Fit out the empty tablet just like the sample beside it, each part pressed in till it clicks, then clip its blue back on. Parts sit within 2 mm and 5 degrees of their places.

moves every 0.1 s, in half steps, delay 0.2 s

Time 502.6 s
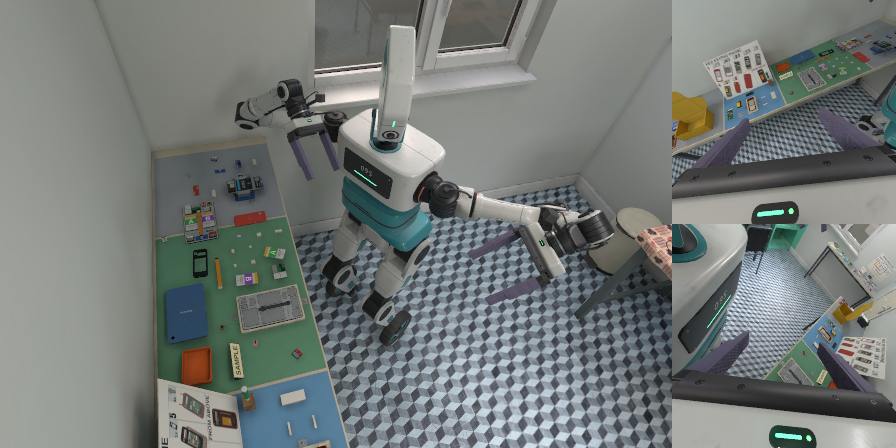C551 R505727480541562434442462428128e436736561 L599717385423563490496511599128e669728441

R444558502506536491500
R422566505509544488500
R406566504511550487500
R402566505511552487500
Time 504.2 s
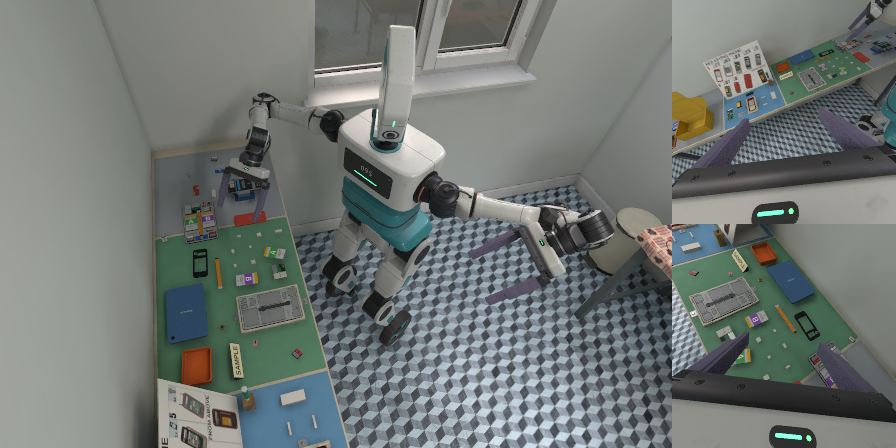C551 R428782485471580448411498546128e445748593 L599717385423563490496511599128e669728441

R435510506510540490500
R457500502505528494500
R478498501502516499500
hold
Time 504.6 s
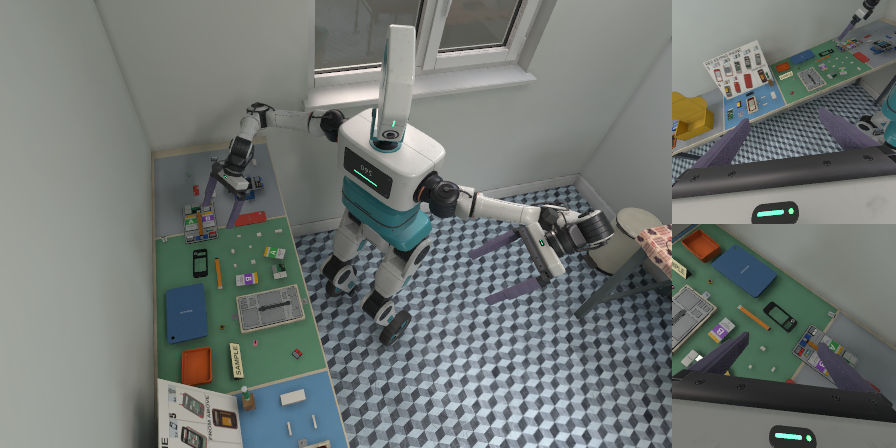C551 R411788486463586465431500573128e441752583 L599717385423563490496511599128e669728442

hold
R499500498500500500500
hold
hold
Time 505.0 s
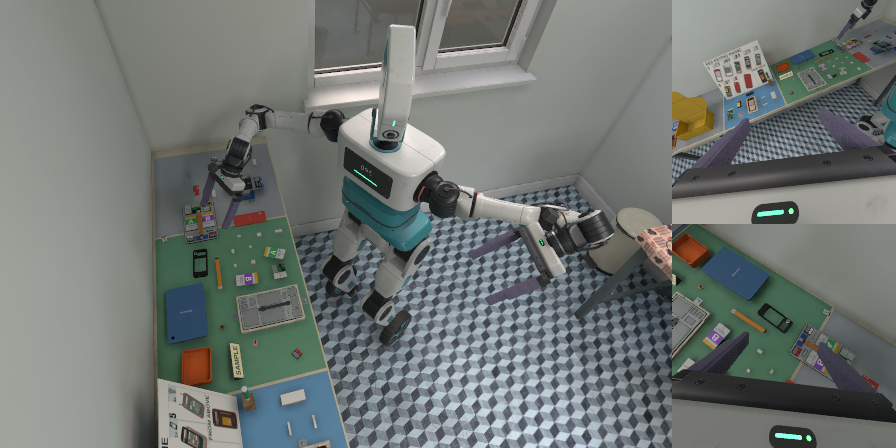C551 R410787487462586467435500576128e440753580 L599717385423563490496511599128e669728442

hold
L499502498
L492506493497502500500
L485514486495502496500
L477522479491504494500
L469530475488506494500
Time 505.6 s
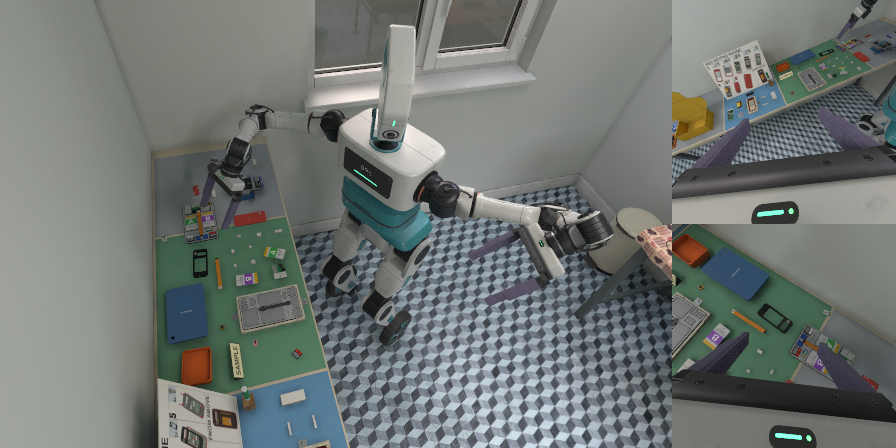C551 R410787486462586467435500576128e440753580 L598717384423563490497512599128e669728441

L460538470485508493500
L451544467481510491500
L443552467477514489500
L436560467473518487500
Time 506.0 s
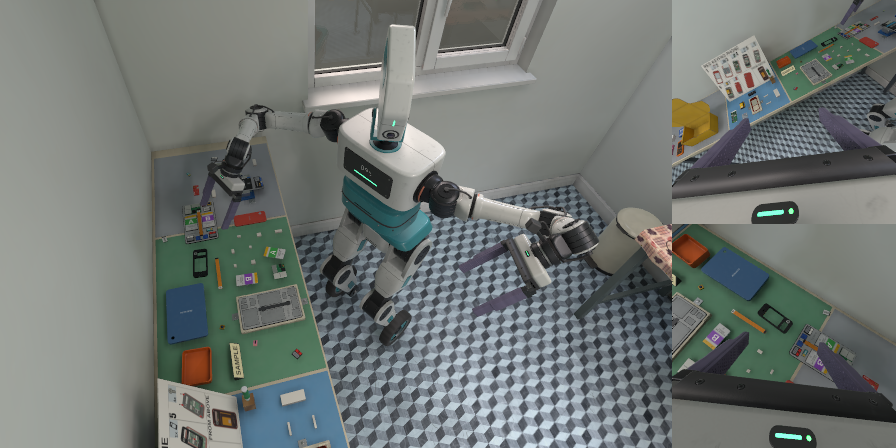C551 R410787486462586467435500576128e440753580 L591724379426566487502521598128e668729438

L427566469469522488500
L418570473463526487500
L407574482459532488500
L396576494454538489500
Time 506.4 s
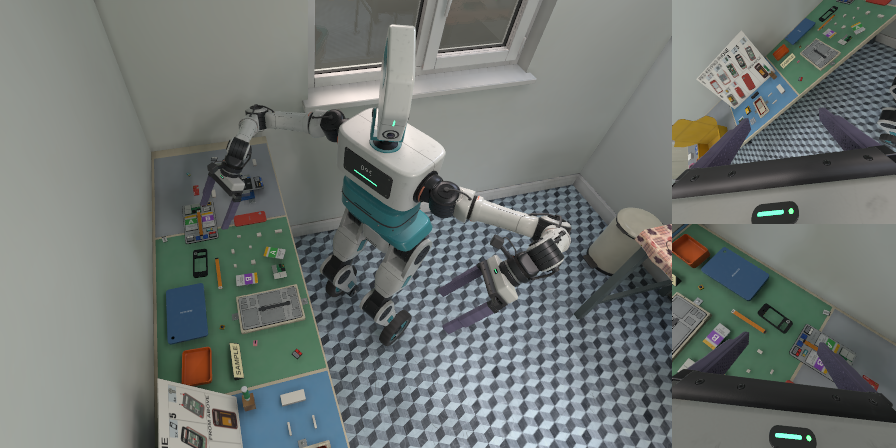C551 R410788486462586467435500576128e440753580 L579735372430569484515536592128e665730432

L386574507447546489500e468518454
L377564519441550491500e463522450
L376544527436552495500e458522446
L381522533435552496500
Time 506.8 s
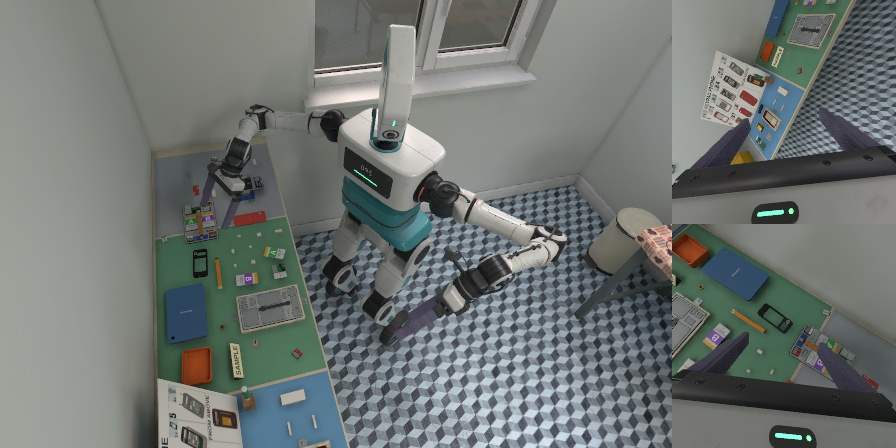C551 R410787486462586467435500576128e440753580 L554754370431570480546564562128e659733423

L381498538433552500500
L380482549431550504500
L377468563427552509500
L375458580426554515500e431514454
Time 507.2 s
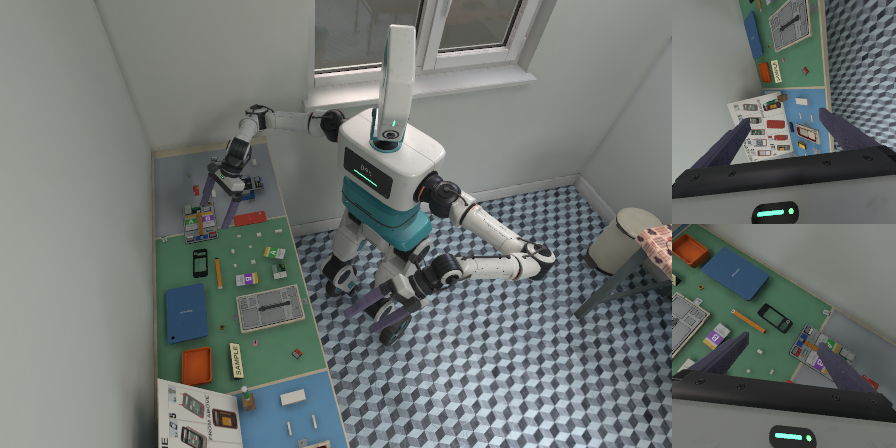C551 R410787486462586467435500576128e440753580 L527760377424561476562578503128e649738411

L374454593425554520500e429512458
L372456599427554526500e416518460
L371468598431554531500
R500500500 L375482597437552536500
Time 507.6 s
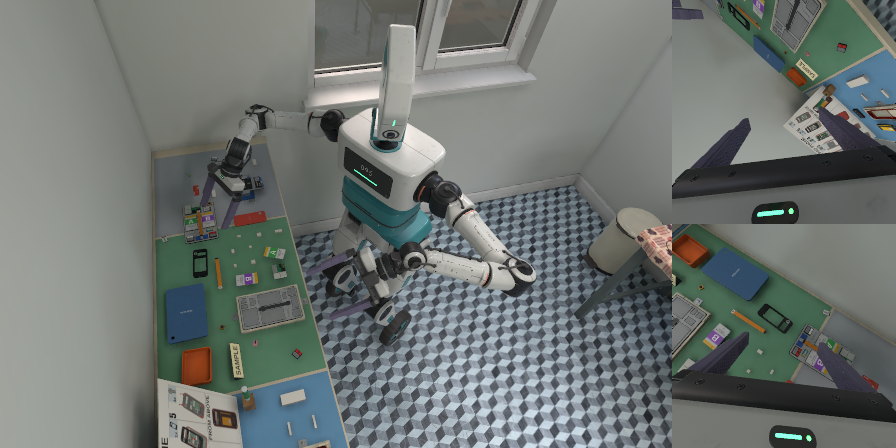C551 R410787486462586467435500576128e440753580 L503753391412543480547569445128e633742401

L391486605438550541500e404542481
L418474618439546545500e417536489
L451456628442544546500e428526496
L480446634443542544500e437512499
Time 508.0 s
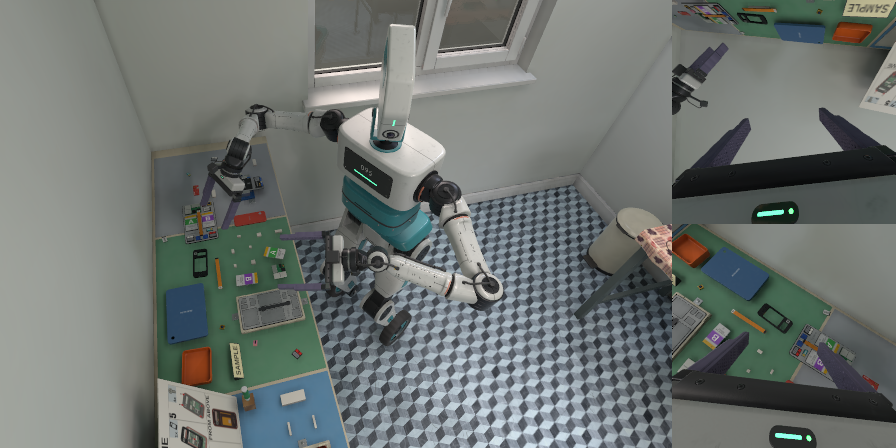C551 R410788486462587467435500576128e440753580 L472746417401510507496528404128e611750394

L500446639443540544500
L516458643442542543500e450500500
L530478642441542541500e450496502
L543502650435546540500e448492504
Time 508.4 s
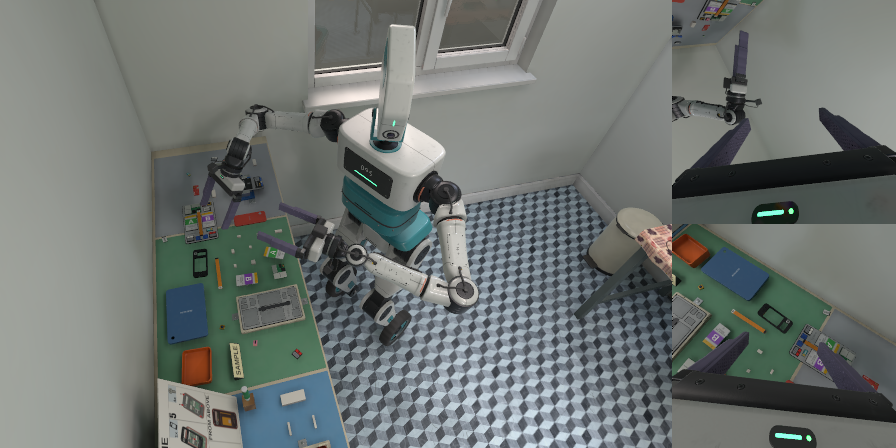C551 R410788486462587467435500576128e440753580 L466736447409488540463477410128e597753393

L546524637437544536500e449492505
L549544620439542532500e450490507
L550562605438542531500e453492507
L548576586437538529500e451486511
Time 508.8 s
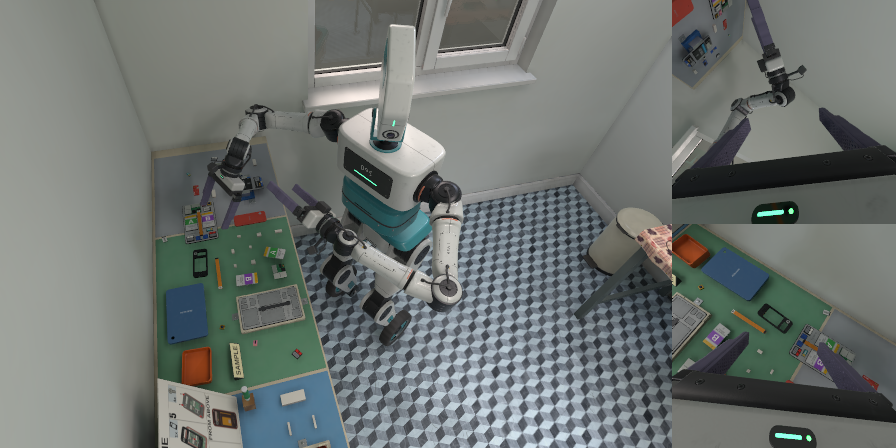C551 R410787486462586467435500576128e440753580 L474735478432491573453430447128e586751394

L541588566437536526500e456484510
L536594548438534523500e458488511
L527598530437530522500e458488514
L518598511438526521500e461486514
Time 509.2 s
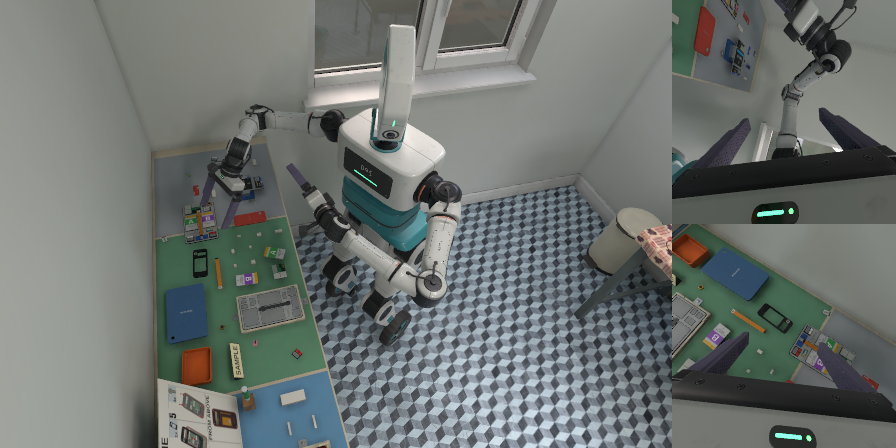C551 R410787486462586467435500576128e440753580 L485752498456518588463407501128e575749396

L509592496440524520500e462482513
L500584483441520518500e462484516
L490574473444516519500e465486516
L484564465447514519500e467482517
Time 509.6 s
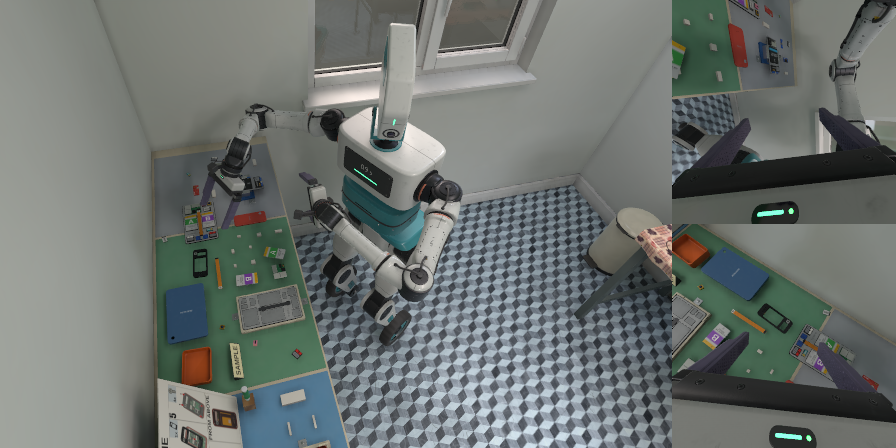C551 R410788487462586467435500576128e440752580 L489773501469552579484415550128e567746399

L479554458450512517500e472480513
L474542455453510517500e473486515
Re500502500 L472532456455508516500e472490516
L469522458459506515500e475486516
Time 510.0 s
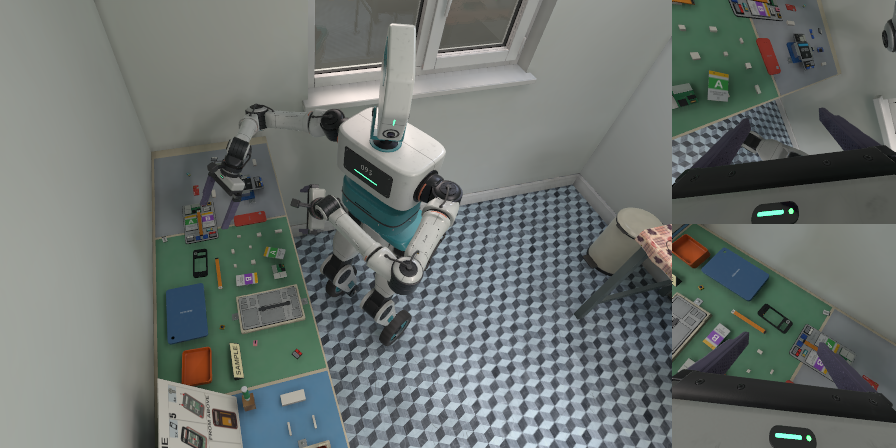C551 R410787486462586467435500576128e440753580 L486788494468576556502441581128e560743402

L469516458463504515500e478486514
L470508460468502514500e481490511
L474504465471500511500e483492510
L476498471474500512500e484494509
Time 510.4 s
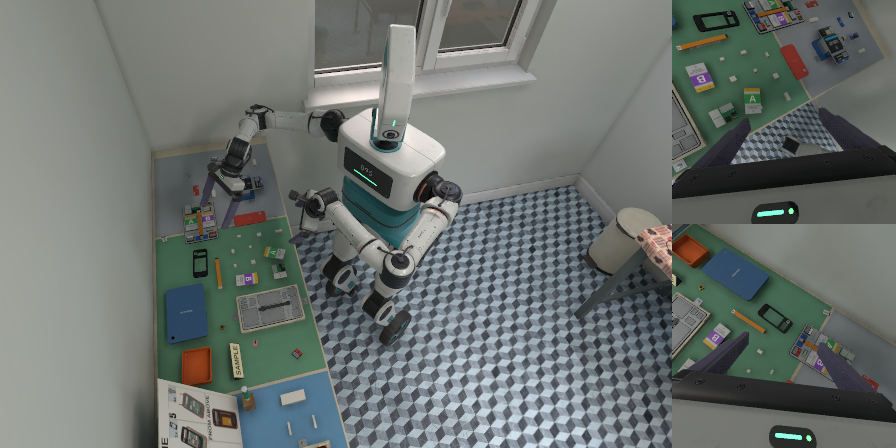C551 R410787487462586467435500576128e440753580 L479793484461586532512471595128e554740406

L478498474478500511500e487496509
L482498479483500507500e490494507
L485496483488500507500e494496505
L489496488489500506500e494500505
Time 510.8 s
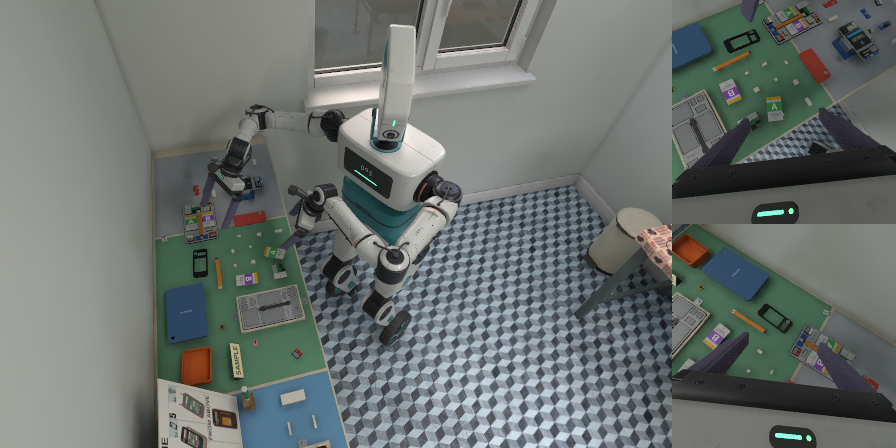C551 R410787486462586467435500576128e440753580 L474794477453587514514491599128e551739408

L495498494e497498502
L498498497498500501500
hold
hold
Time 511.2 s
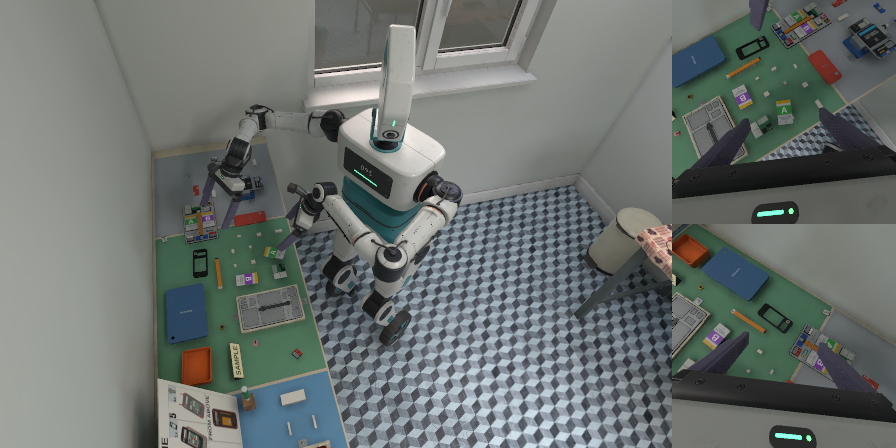C551 R410787486462586467435500576128e440753580 L471793474450586508514500599128e550738409

L498502501500500500460
L496516501500500500460
L491534502500500500460
L477558502
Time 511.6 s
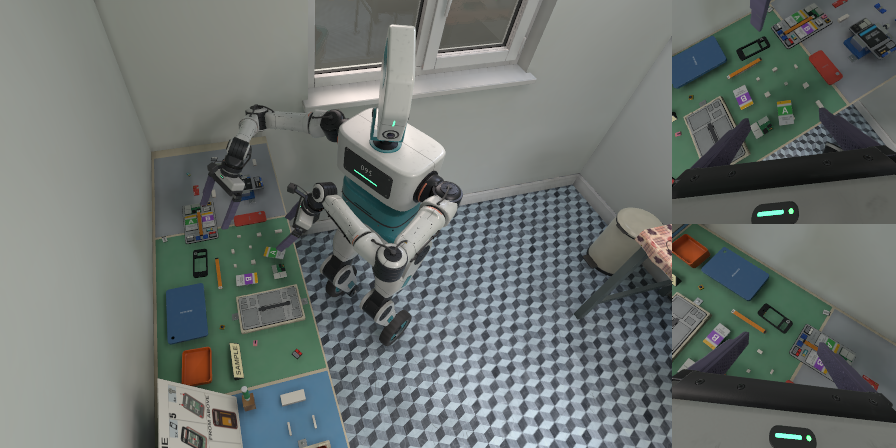C551 R410787486462586467435500576128e440753580 L471793474450586507514500599128e550738409

L465580503500502500460
L464584505500502500468
L467574502
L480546503
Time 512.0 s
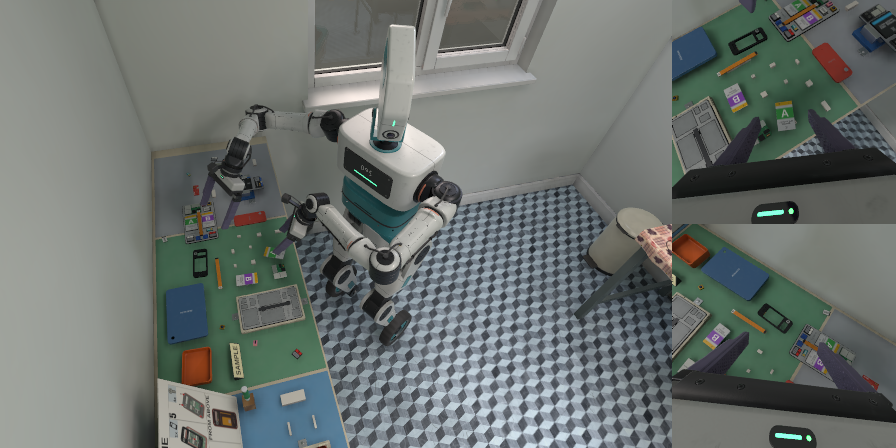C551 R410787486462586467435500576128e440753580 L465808475450586508515500599077e547745411

L493518500
hold
L500500500
hold
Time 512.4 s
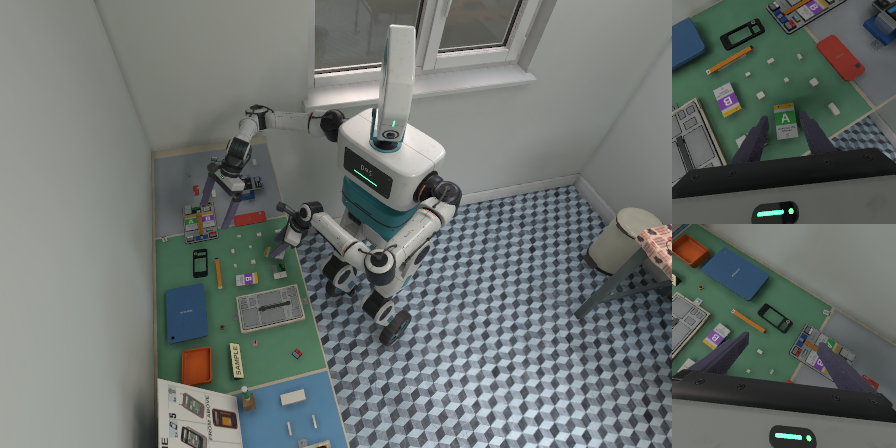C551 R410787486462586467435500576128e440753580 L461816475450586508515500599057e545752414

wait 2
L496508501
L490516503
L488520504
L490518503
L496518501
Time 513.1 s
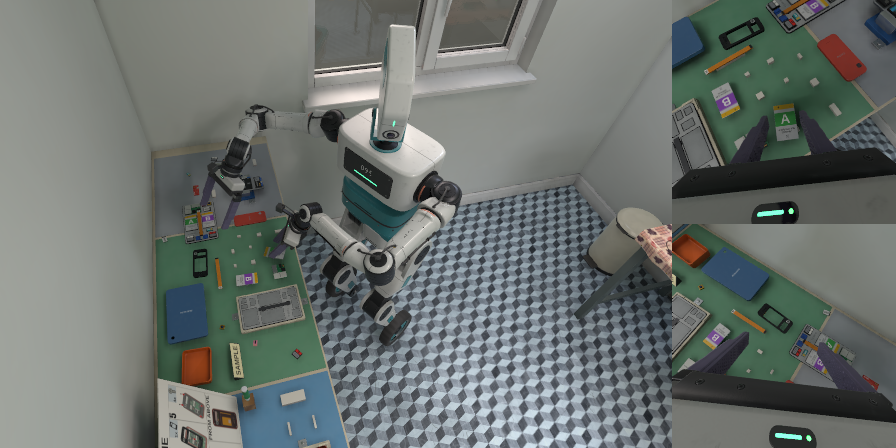C551 R410787486462586467435500576128e440753580 L460818475450586508515500599057e545753415

L498516501
L498512501
L500506500
L500502500
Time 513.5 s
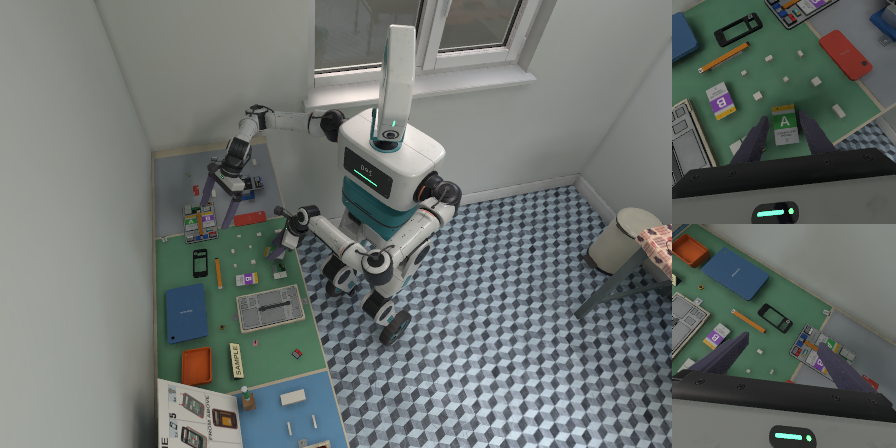C551 R410787486462586467435500576128e440753580 L459822476450586508515500599057e544755416

hold
L500500500500500500483
hold
hold
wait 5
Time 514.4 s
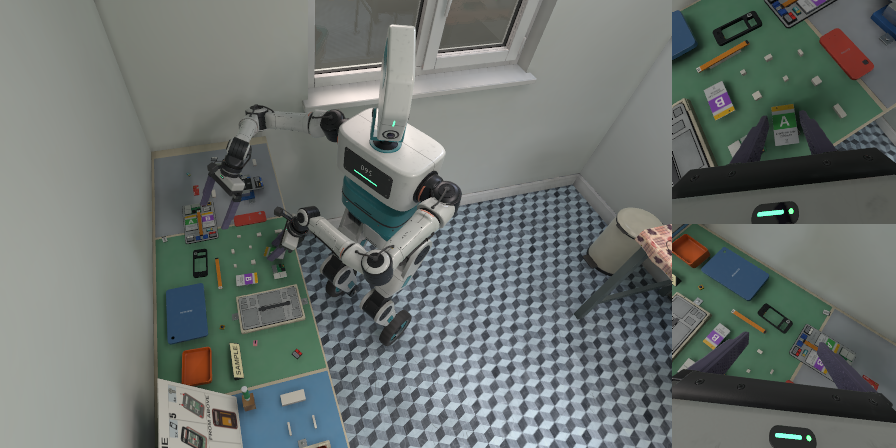C551 R410787486462586467435500576128e440753580 L459823476450586508515500599057e544756416

hold
hold
L500490500
L499478496
L502464479500496500500
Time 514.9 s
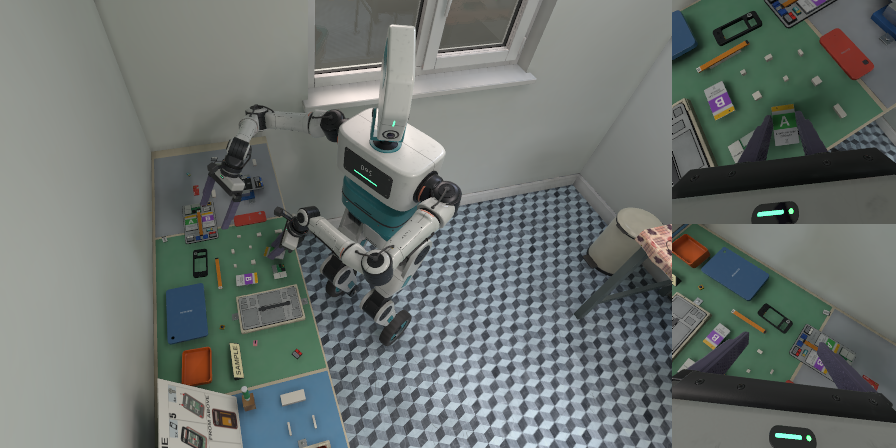C551 R410787486462586467435500576128e440753580 L459823476450586508515500599043e544756416

L505460459500490500500e515470479
L508474430500484500500
L509490404500482500500
L510498386500480500500
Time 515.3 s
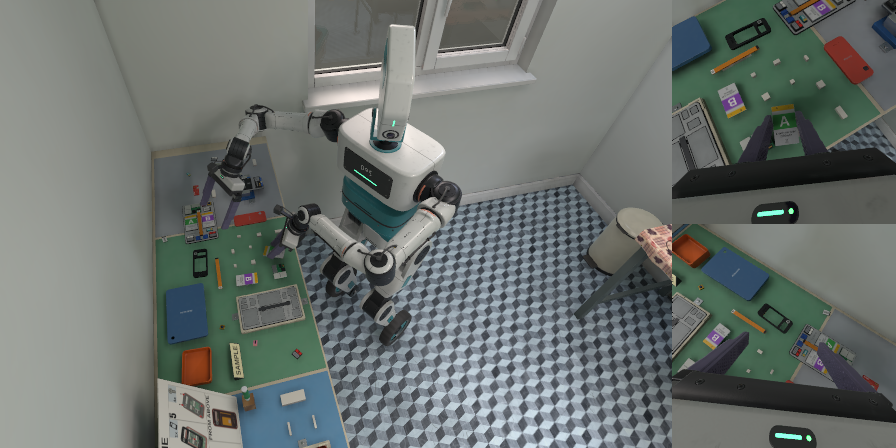C551 R410787486462586467435500576128e440753580 L459816471449586506511500599043e546751413

L511498380500480500500
L511500380500480500500
L513502379500478500500
L512504382500478500500e542490476
